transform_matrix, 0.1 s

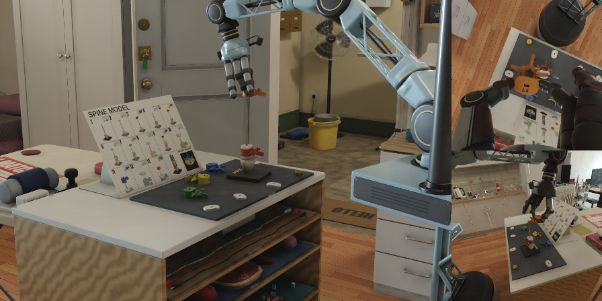R 830 3 309, -29 -18 -94, -58 82 2, 43, tips 0 -35 176, 30 95 176, 0 31 178, -30 102 174. Base. Camera -864 1511 638, 75 -62 -24, -64 -77 0
matrix: -0.764 -0.575 -0.293 0.830 -0.547 0.818 -0.180 0.003 0.343 0.023 -0.939 0.309; gripper: 0.043; thumb: 0.000 -0.035 0.176; index: 0.030 0.095 0.176; middle: 0.000 0.031 0.178; ring: -0.030 0.102 0.174
base: 0.000 0.000 0.000

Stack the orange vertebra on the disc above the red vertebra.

matrix: -0.766 -0.572 -0.294 0.815 -0.543 0.820 -0.179 0.017 0.343 0.023 -0.939 0.309; gripper: 0.028; thumb: 0.000 -0.018 0.171; index: 0.030 0.096 0.176; middle: 0.000 0.005 0.169; ring: -0.030 0.108 0.170
